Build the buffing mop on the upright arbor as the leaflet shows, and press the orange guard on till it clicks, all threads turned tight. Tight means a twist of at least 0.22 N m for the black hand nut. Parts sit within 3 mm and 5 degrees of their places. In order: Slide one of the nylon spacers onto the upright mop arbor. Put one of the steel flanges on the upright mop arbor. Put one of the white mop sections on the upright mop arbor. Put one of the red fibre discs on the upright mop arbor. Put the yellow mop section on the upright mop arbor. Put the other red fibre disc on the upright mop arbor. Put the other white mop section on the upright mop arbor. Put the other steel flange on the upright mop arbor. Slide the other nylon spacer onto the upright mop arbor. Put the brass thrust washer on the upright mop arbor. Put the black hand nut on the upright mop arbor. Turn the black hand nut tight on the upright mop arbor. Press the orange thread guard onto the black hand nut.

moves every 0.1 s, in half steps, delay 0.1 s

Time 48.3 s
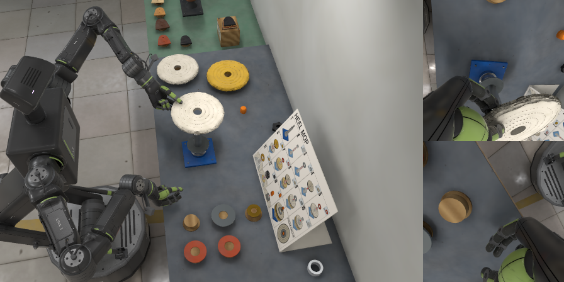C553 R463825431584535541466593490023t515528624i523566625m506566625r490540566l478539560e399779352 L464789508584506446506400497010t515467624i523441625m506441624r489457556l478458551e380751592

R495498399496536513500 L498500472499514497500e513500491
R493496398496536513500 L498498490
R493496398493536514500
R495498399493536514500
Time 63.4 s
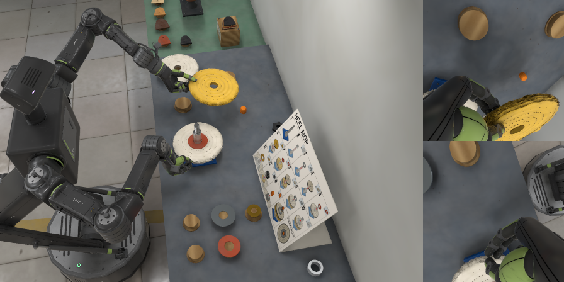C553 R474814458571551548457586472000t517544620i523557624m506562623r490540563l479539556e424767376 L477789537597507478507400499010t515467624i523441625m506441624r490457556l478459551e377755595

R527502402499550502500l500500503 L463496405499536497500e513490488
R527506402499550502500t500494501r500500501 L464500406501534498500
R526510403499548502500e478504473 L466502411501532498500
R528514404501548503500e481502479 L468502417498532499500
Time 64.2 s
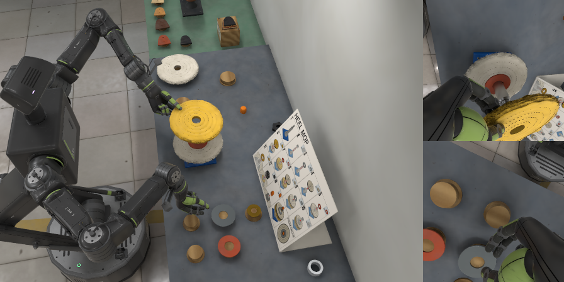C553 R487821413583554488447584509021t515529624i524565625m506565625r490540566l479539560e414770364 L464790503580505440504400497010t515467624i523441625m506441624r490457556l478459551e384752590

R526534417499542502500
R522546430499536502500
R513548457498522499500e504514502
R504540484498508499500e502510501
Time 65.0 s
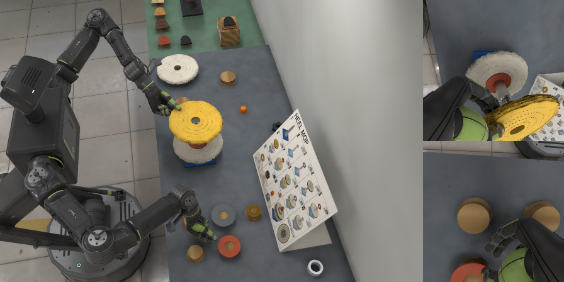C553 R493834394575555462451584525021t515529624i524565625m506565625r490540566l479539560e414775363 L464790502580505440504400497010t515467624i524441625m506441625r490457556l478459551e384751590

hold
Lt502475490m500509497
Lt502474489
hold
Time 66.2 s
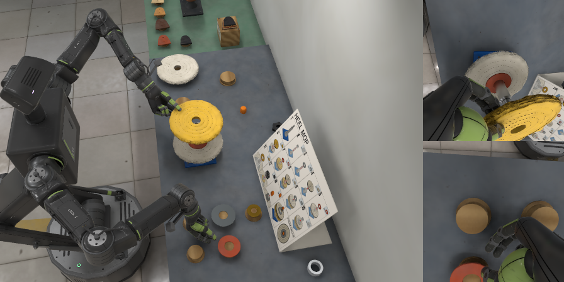C553 R493834394575555462452584525021t515529624i524565625m506565625r490540566l479539560e414775363 L464790503580504440504400498010t514467624i524441625m507441625r490457556l478459551e384752590

L496548503489500495500
L496554503
L496548503t503478491i499509497
L497532501499500497500
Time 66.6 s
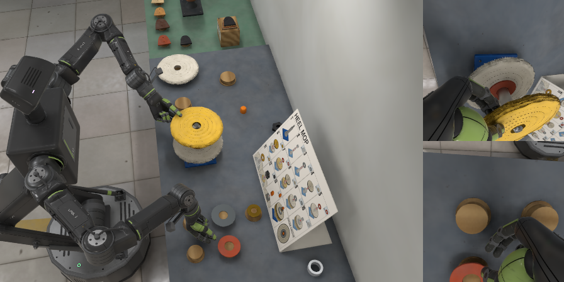C553 R493834394575555462451584525021t515529624i524565625m506565625r490540566l479539560e414775363 L464801503580498440501400504010t514467624i523441624m506441625r490457556l478459551e385760592

hold
hold
L497496501
Lt502477491m499509497
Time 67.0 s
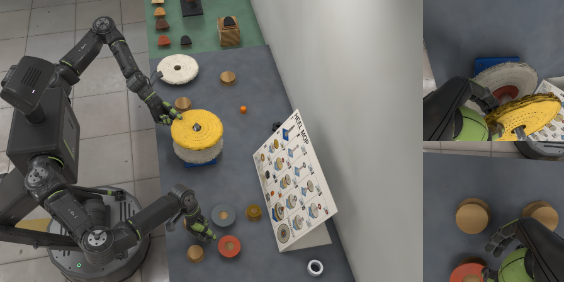C553 R493834394575555462452584525021t515529624i524565625m506565625r490540566l479539560e414775363 L464804503580498440500400504010t515466624i524441624m506441625r490457556l478459551e386764593

R504502500 L497500501
R514508503 L497504501500500496500
R524512501 L497508501
R531510496 L499514502
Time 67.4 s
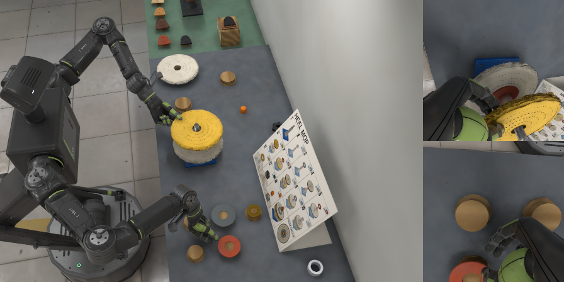C553 R495835394575555462451584525021t515529624i524565625m506565625r490540566l479539560e415775364 L464805503580497440499400504010t514466624i524441625m506441625r490457556l478459551e386764593

R533506492 L499518502
R526502488 L497522501
R515498492497500496500t500504500i500495500m500496500 L497524501
R504496497495500493500 L497524501
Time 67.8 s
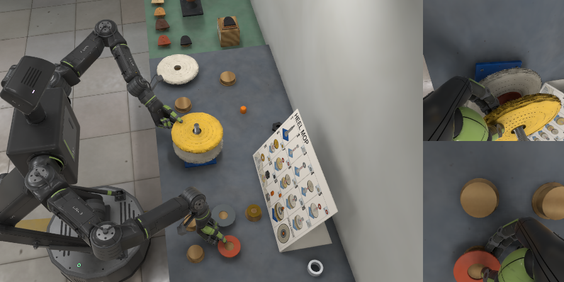C553 R502837392575554462452584525021t515529624i524565625m506564625r490540566l479539560e418776368 L464809503580496440499400504010t514466624i524441625m506441625r490457556l478459551e387768593

R497496501491500487500t500504500i500495500m500496500 L497518501
R492496503490500479500t500504500i500495500m500495500 L497508501
R490494502489500477500i500494500m501500500
R492494503489500477500t500503500i500494500m500501500
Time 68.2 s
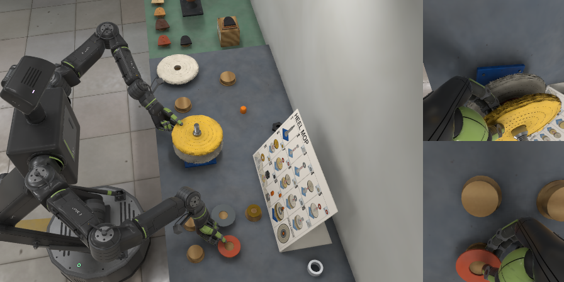C553 R502836392580543459462590519011t515534624i524559626m506560625r490540566l479539560e417777367 L464813503580496440498400504010t514466624i524441625m506441625r490457556l478459551e387771593

R494496504488500479500t500504500i499494500
R494498504490500484500i499494499
R496498503496500491500t500504500i499495499
Rt500504500
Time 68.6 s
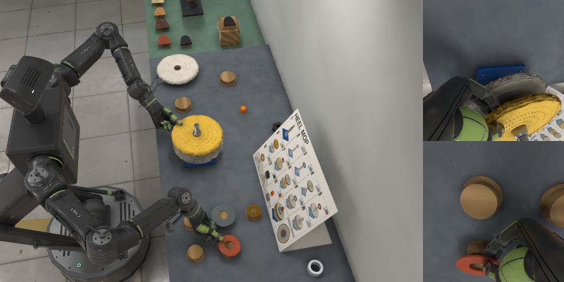C553 R501835393585529457475596513004t515537624i524553626m506560625r490540566l479539560e416778365 L464813503580496440499400504010t514466624i524441625m506441625r490457556l478459551e387771593

Rt501506498i499496499m500497499r500500499l500500499 Lt502478492m500508497
Rt502513495i498492497m500493497r500500497l500500497
Rt503519492i497488495m500490496l501500497
R498500499498500499500r500500497
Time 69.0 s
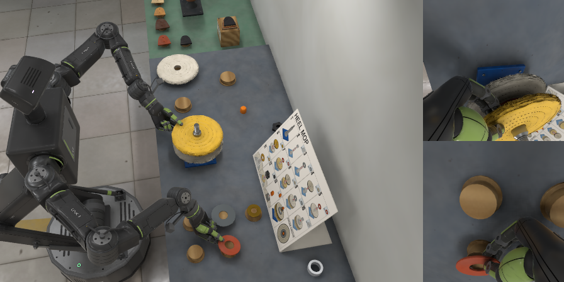C553 R501835393585528457475596513000t515540624i524552626m506558624r490540564l479539558e416778365 L464813503580497440499400504010t514467624i524441624m506441625r490457556l478459551e387771593

R497498501t502519492i496487495r500500497l501501497
Ri496488495 Lt502479491i498508497m500507497
Rr500500497 L498498499504500502500t501489497i499504499m500504499
Rt503519492r500500497l500500498 L498498499507500508500t500500501i501500500m500501500
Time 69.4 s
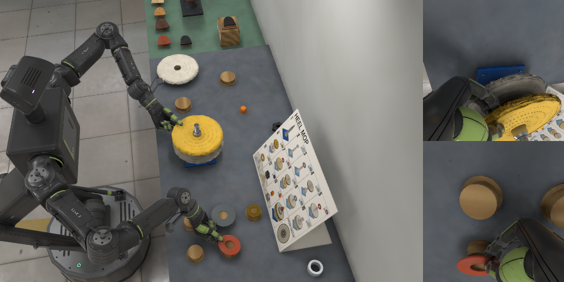C553 R501835393586528456475596512000t514540624i523552626m507557624r490540561l479540555e416778365 L464813503580497440499400504011t514467624i523441624m506441625r490457556l478459551e387771593

R498490499499500497500e501492503 L500496500511500514500t500502500i501498500m500498500
R498476499496500491500t504519492r500501497l500500498 L500494500515500519500t500503499i500496500m500495500
R497460501492500485500 L500494500520500523500t500509499i500488500m500488500r500501502l500501501e517432466
R496448504489498481500 L499494497521502524500t500511500i500486501m500486500r500504504l501503503
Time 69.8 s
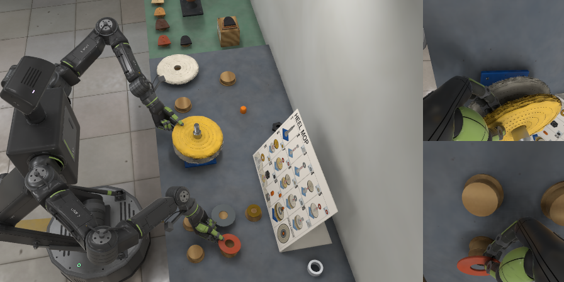C553 R501832393587523456479597510000t514540624i523552626m507557624r490541558l479540552e415777364 L464813503579513440511401494017t514470624i524438625m506438625r490457556l478459551e389763590

R490444520491490482500r499501499l500501499 L498494499520500523500t500508500i500488500m500490500r500501505l501502505
R483448547496480487500 L500496500520500523500t501503500i500495500m500493500r500501503
R477454569499470493500 L500498500520500523500i500501500r499499505l500500502
R475460577499466497500r500502499l500501499e495482497 L500496500518500522500l500500502
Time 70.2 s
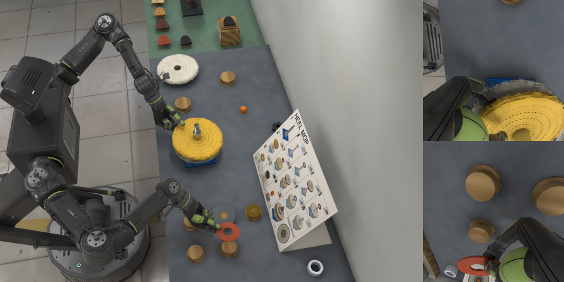C553 R499821400593511465490599504000t514540624i523552626m507557624r490542557l478541551e413775362 L464813503574536443528407478038t515479624i524425625m506427625r490459561l479461556e393752582

R474464579499466497500e499482502 L493498505512500517500
R474464579499464497500e499486502 L482502513505500507500r500500502
R474464579500464500500e498486499 L468502524i499502500m500502500l501500502
R474464579500464500500e504486506 L452498538500498500500m500503500
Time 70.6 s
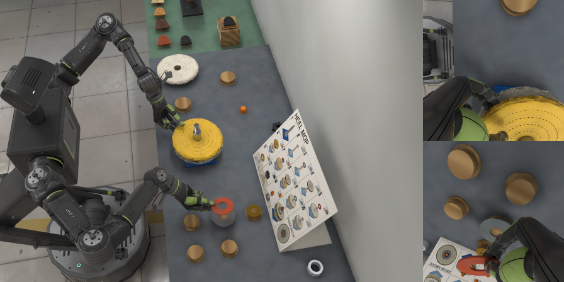C553 R493813418599510491490600501000t514540624i523552626m507557624r490543556l478542551e412771362 L462814504570547447538412471038t515479624i524426625m506425625r490459564l478461557e395749579

R476462580501464498500e506486510 L446498558500492500500t500501500i499500500m500502500r500501501
R476464580501464498500e506486510 L450502578500480500500i500499500l500500501e436502551
R477466578500464500500e510484512 L457506590499470502500e433510549
R478464579498464499500e511482514 L462508597499466502500
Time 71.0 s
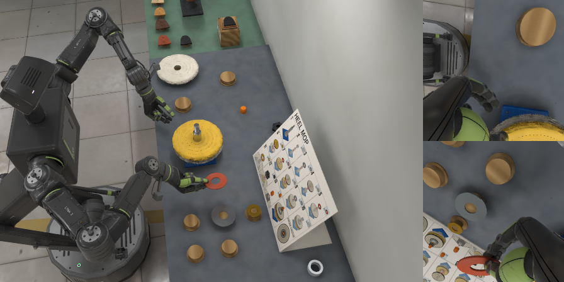C553 R488806436598509518491600499000t514540624i523552626m507557624r490543556l478542551e413768363 L451815519575547454540412476037t515480624i523427625m506427625r490460566l479461559e384749588

R479464577501464498500e512484517 L465508597501466503500e431542553
R478464579501464498500e513484518 L464508598501464503500
R477464578501464498500e514482521 L466508599502464501500e427552542
R477464578501464498500e515480523 L464508598502464501500e427558535
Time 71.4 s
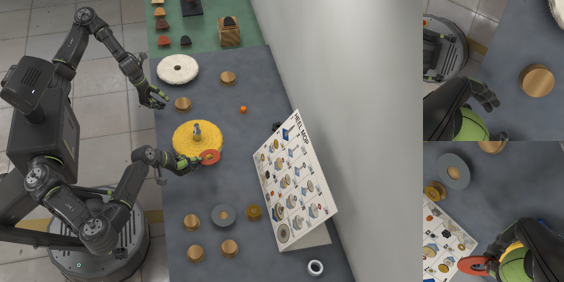C553 R483798454590508543492600497000t514540624i523552626m507557624r490543556l478542551e416764367 L444817541584548475547412487038t515480624i523427625m506427625r490460566l479461559e368757600

R479466577500464500500 L464508598501464503500
R479464577500464500500 L467506597502464501500
R480472575501466498500 L468506596500464500500
R479484572501466498500 L466506595500464500500
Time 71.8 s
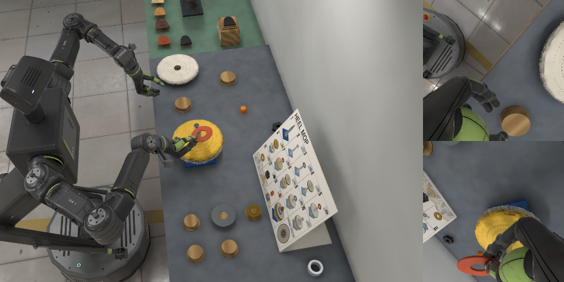C553 R478791473575508566494600495000t514540624i523552626m507557624r490543556l478542551e419760373 L437819564587549498549413500038t515480624i523427625m506427625r490460566l479461559e351769606

R483496561501470498500e517494529 L467506597501464503500
R489502544501480498500 L468506596501464503500
R492504525500488500500 L469514592502464501500
R496500507500494500500 L472530582502468501500
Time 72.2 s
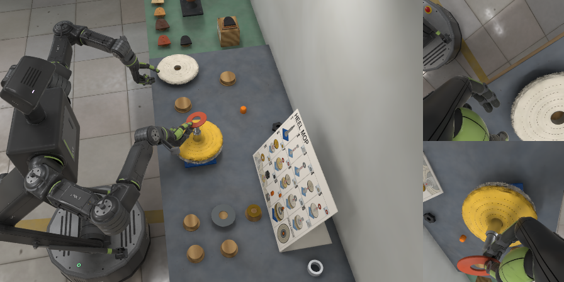C553 R474791486561507579496600494000t514540624i523552626m507557624r490543556l478542551e423759379 L429821587584550521548413514038t515480624i523427625m506427625r490460566l479461559e337779608

Rt505519492i498487494m499494498 L479538559502478501500
L488540528502488501500
L496530509
Ri496489495 L498514499
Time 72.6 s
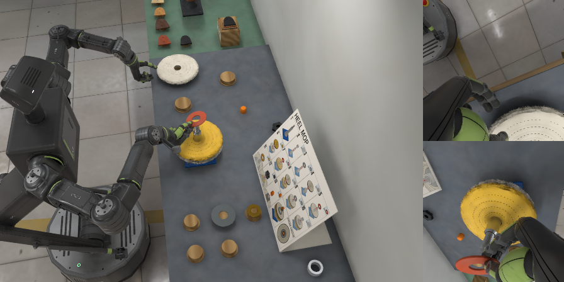C553 R474791486560507580496600494000t515540624i525551625m506557625r490543556l478542551e424760379 L426830598580550533546414520038t515480624i523427625m506427625r490460566l479461559e331783607

hold
hold
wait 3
R498500495 L500496496
hold
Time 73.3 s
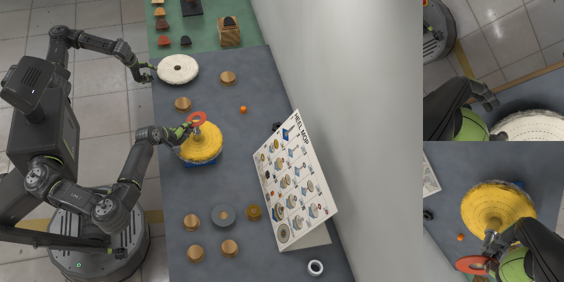C553 R474791486560507580496600494000t515540624i525551626m506557625r490543556l478542551e424760379 L426831598580550533546414520038t515480624i523427625m506427625r490460566l479461559e330784607

hold
hold
R499502497504500506500
R499504497505500512500
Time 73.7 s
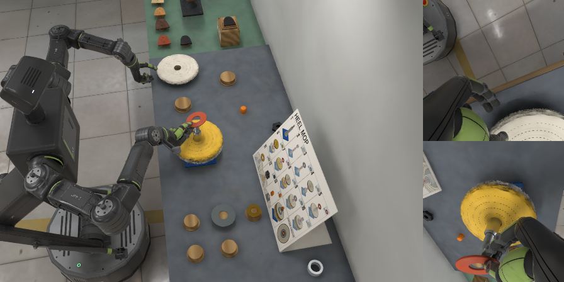C553 R474791486560507580496600494000t515540624i525551626m506557625r490543556l478542551e424760379 L426831598580550533546414520038t515480624i523427625m506427625r490460566l479461559e331783607

R499508497507500517500
R497510496508500520500
R498510495509500522500
R499514497510500521500
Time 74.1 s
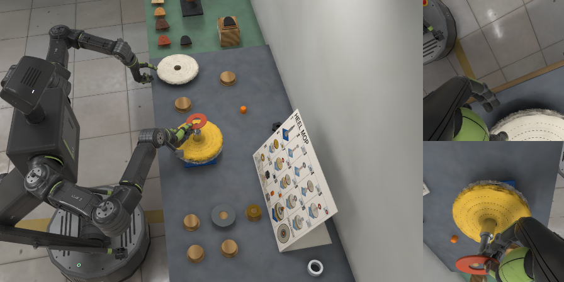C553 R474793485559511580483599499000t515540624i525551626m506557625r490543556l478542551e424762378 L426831598580550533546414520038t515480624i523427625m506427625r490460566l479461559e331783607

R499532497508500515500
R499548497504500509500
R500550496t505519492i495487495
R497542496
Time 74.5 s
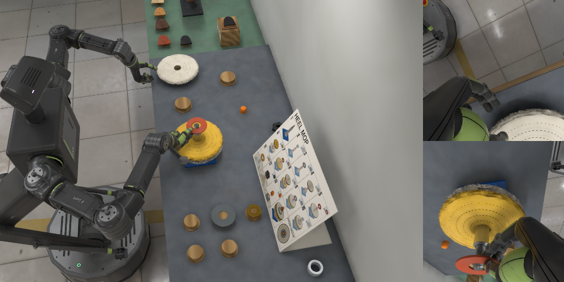C553 R474800485558514580472596504000t515540624i525551626m506557625r490543556l478542551e425766378 L426831598580550533546414520038t515480624i523427625m506427625r490460566l479461559e331783607

R497522496
hold
hold
R498498499
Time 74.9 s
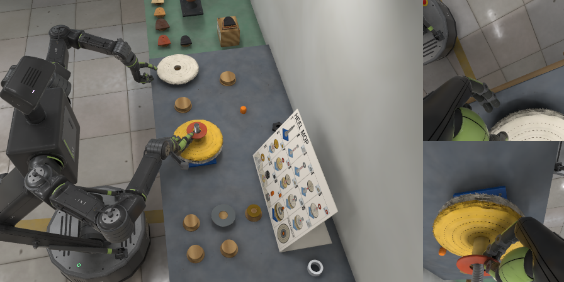C553 R474806485558514580472596504000t515540624i523552626m506556624r490543556l478542551e425769377 L426831598580550533546414520038t515480624i523427625m506427625r490460566l479461559e331783607

L501498498
R499498497498500499500 L513506502
R499498497495500497500 L524514505
R501498498495500497500 L533512510
R501500498495500497500 L537506512
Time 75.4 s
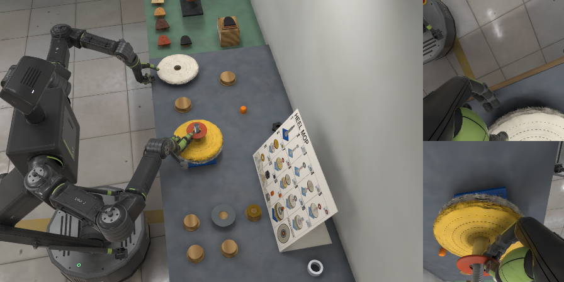C553 R474806485558515580472596502000t515540624i523552626m506556624r490543556l478542551e425769378 L428833599580550533547414520038t515480624i523427625m506427625r490460566l479461559e333782607

R499502497495500497500 L535502511
R498504499494500499500 L529498510501500498500t500494500i500506500m500506500
R498508499492500503500e505490512 L513496504503500495500t500488500i500512500m500512500
R498512499493500505500e505490512 L498496499504500488500t500488500i500512500m500512500
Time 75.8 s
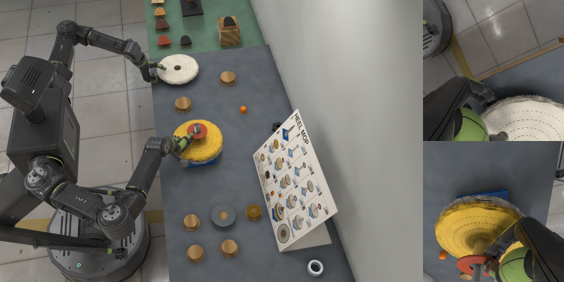C553 R474807485558517580474596498000t515540624i523552626m506556624r490543556l478542551e426768379 L436834601580550534546413519036t515479624i523428625m506428625r490460566l479461559e341778608

R499506497496500504500 L491494496507500481500t500489500m500507500
L491494496511500479500t501495498i500501499m500501498r500500499l500500499
L492496494510500476500t502481492i499507496m499507495r500500497l501499498
L490496493511500474500t504469484i497514493m499514492l501500497
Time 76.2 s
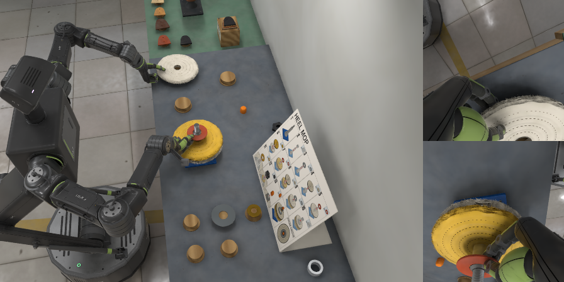C553 R474809485558522579471596494000t516540624i523552626m506556624r490543556l478542551e426766381 L436833601585538536535408515015t515468625i524438626m506438625r490460566l478461559e336781607

R496498498 L489494495511500474500t504469484i497516493m499515492r500500497l501499497
Rt504519493i497486494m499495498 L491492496510500476500t504468484i497519493m499517493r500500497
L494494495507500481500l501500498
L496496496506500487500r500500497l500500498
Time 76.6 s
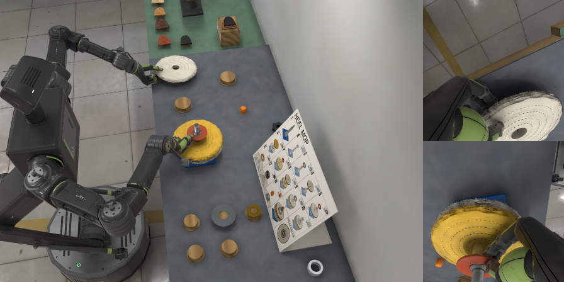C553 R474809485558522579471595494000t516540624i523552626m506556625r490543556l478542551e426766381 L434832601590519538518402508010t516465623i522439624m505440622r490460562l479460556e329784606

L497496496504500493500t503466482l500500498
Lm501513494r500499497l500500498
hold
Lr500499498l500499498
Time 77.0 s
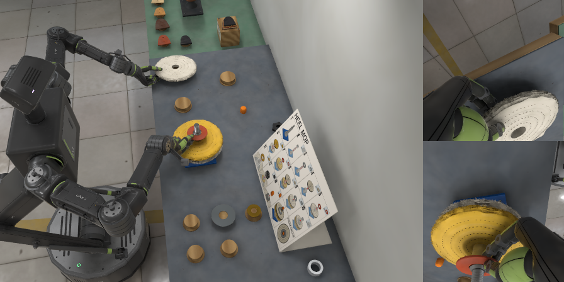C553 R474809485557522579471595494000t515540624i524551626m505557625r490543556l478542551e426766381 L434831600591513539512401505009t516466623i522440624m505442623r490460559l479460553e327785606

hold
hold
R501498498493498501500t502510497i498493498m500497499 Lt502466483m499512495r500499499l500499499
R502500501486498502500t501500500i500499500m500499500 L498494499501500498500
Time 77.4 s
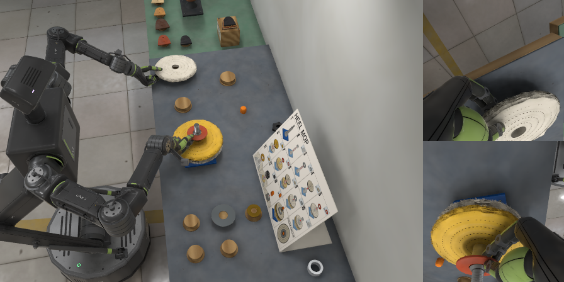C553 R474809485558522579471596494000t515540624i524551626m505557625r490543556l478542551e426766381 L434832601591513539512401506010t516466623i522440624m506442623r490459557l478459552e327785606

R501500503479496503500t500498500i500502500m500502500 L502478501502500496500
R502500505474496503500t500496500i500505500m500504500 L505460498502502496500t502467483i499516494r499499499
R503500508471496504500t500491500i499513499m500511500r500499502l500499501 L512444486503506495500
R503500508470496505500t500490499i500516499m500508500r500498505l501498505 L516436468503510495500t501468484m500512495
